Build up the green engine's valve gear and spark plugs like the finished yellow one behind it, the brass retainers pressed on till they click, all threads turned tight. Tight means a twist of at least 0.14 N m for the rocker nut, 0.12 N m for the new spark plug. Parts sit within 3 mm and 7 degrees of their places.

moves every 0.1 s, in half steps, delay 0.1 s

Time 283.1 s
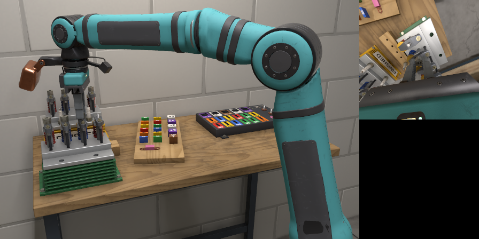C520 R428586489500600500498500400018

R505496497501654498500
R505496497501654498500
R505496497501654498500
R505496497499656498500
R505498497499656498500
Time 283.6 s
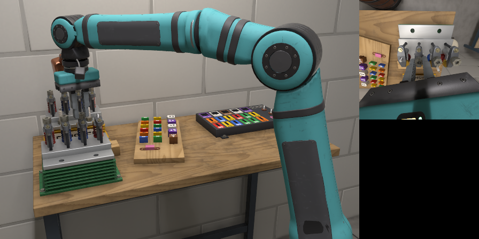C520 R428586489500600501408500460018

R505498497498656499500
R505498497498654499500
R503498497498654499500
R503498497498654499500
R503498497498656499500
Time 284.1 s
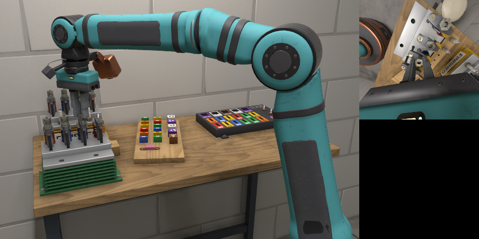C520 R428586489500600500419500559018

R503498497498656499500
R503496497498656499500
R503496497498642499500
R503496497498600499500
R503496497500554500510
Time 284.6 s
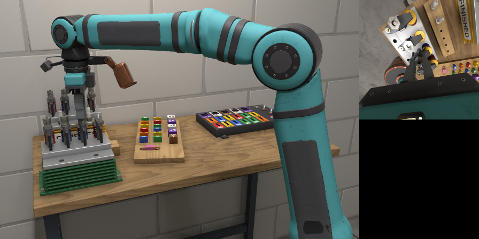C520 R429586489500600500499500600018

hold
hold
R502498501498502499500
R502498501498486499500
R502498501500446500500
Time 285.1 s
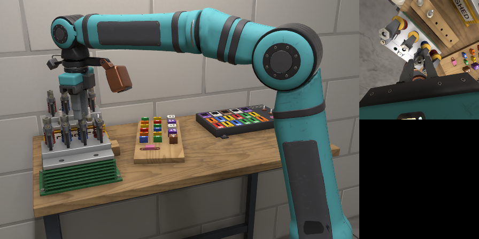C520 R429586488500600500523500597028

R502498499500400500500
R504496499499368502500
R504496499500354500500
R504496499500348500500
R502498499500346500500
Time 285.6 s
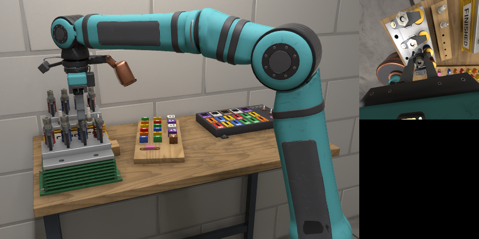C520 R429586489500600500454500589028

R502498499499346502500
R502498499499346502500
R502496499499346502500
R502496499499346502500
R502496499499346502500
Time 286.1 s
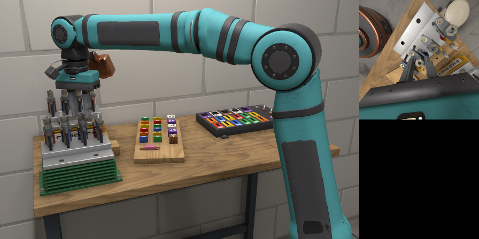C520 R429586489501600500400501506028

R502498501499346502500
R504498501499346502500
R504498499499346502500
R504498499499346502500
R502496499499346502500
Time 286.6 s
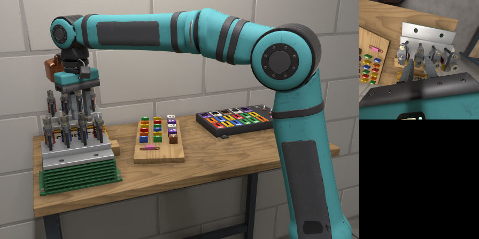C520 R429586489501600500436500423028

R502496499499346502500
R502496501499346502500
R502496499499346502500
R502496501500346500500
R502496499500346500500
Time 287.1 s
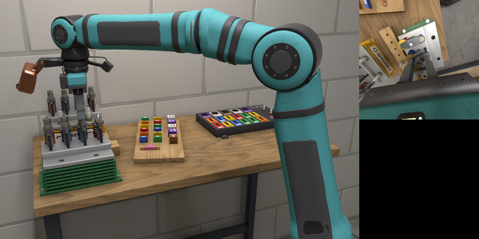C520 R429586489500600500544500410028

R502498499500346500500
R502498499498346499500
R502498499498346499500
R502496501498354499500
R502496501500392500500
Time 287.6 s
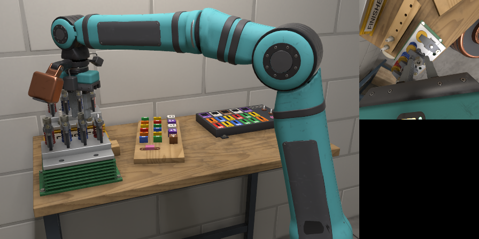C520 R429586488500600500600500492028

hold
R502498499500474500500
hold
hold
hold
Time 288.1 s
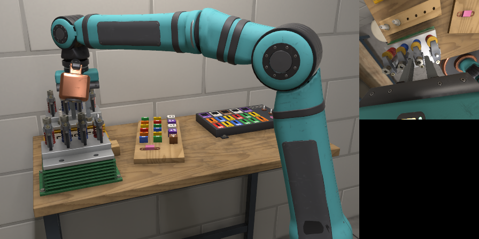C520 R428586489500600500596500528028

R504496499500500500472
hold
hold
hold
R504496499500508500500
R502496499500546500500
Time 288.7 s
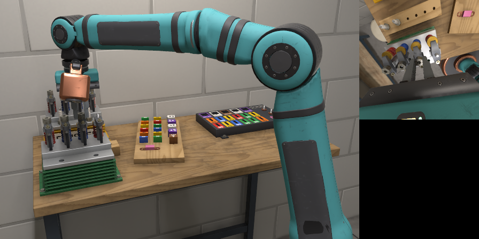C520 R428586489500600500596500529018

R502496499500590500500
R504496499500626500500
R504496499500644500500
R504496499500650500500
R504496499500654500500
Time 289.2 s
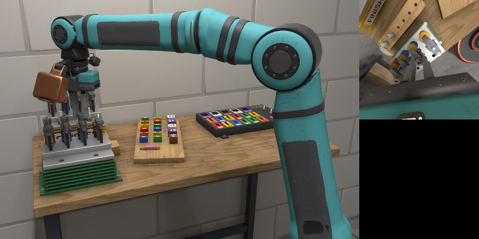C520 R428586489500600500596500473018

R504496499500654500500
R504496499501654498500
R506496500501654498500
R506496500501654498500
R507496498501654498500
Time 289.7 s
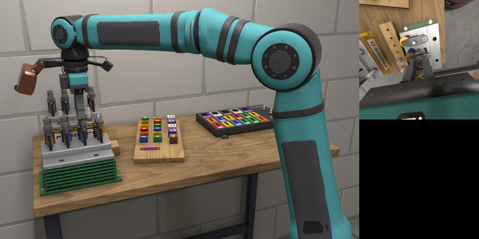C520 R428586489500600500526500404018

R507496498501654498500
R507496498501656498500
R507496498501656498500
R505496497501654498500
R505496497501654498500
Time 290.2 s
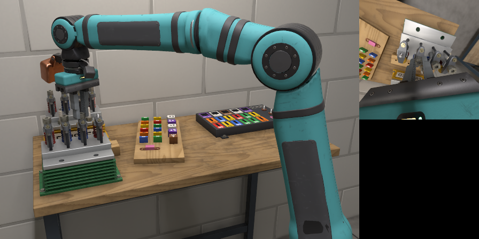C520 R428586489499600500423500436018

R506496495499654498500
R506496495499654498500
R506496495499654498500
R506496495499654498500
R503496497499654498500
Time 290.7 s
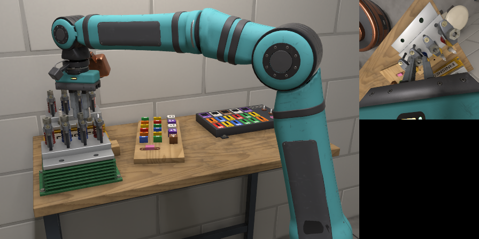C520 R428586489499600501403499524018

R503496497498654499500
R503496497498654499500
R503496497498654499500
R503496497498652499500
R503496497498618499500
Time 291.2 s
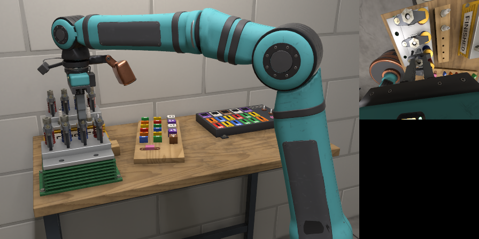C520 R429586489500600501471499596018

R503496497498572499510
hold
hold
hold
R502498501500498500500
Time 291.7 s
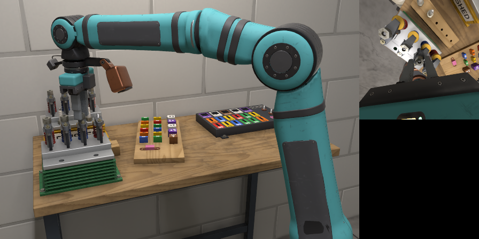C520 R429586488500600500523500597028

R502498501500462500500
R502498499500418500500
R502498499499378502500
R502496499499356502500
R502496499499348502500
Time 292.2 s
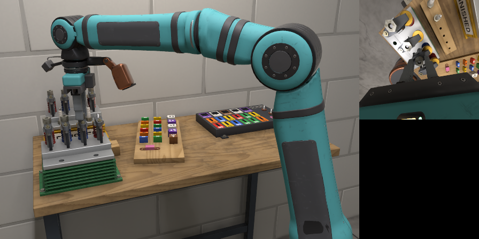C520 R429586489500600500481500598028

R502496499500346500500
R502498499500346500500
R502498499500344500500
R504498499499344502500
R504496499499344502500
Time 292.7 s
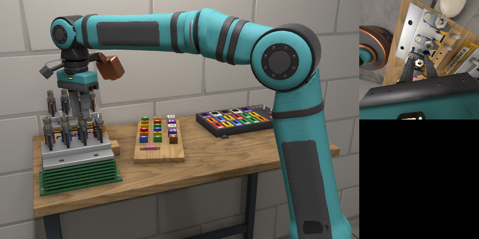C520 R428586489501600500410501543028

R504496501499346502500
R502496501499346502500
R502498501499344502500
R502498499499344502500
R502498499499344502500
